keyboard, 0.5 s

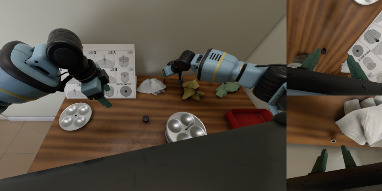R 147 497 536, -24 85 48, -89 0 -45, 37. L -138 349 255, 20 98 6, -25 -1 97, 70. Base. Camera 563, 0 80 60, 100 0 0

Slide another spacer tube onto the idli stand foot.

R> a2 f27 s2 x3
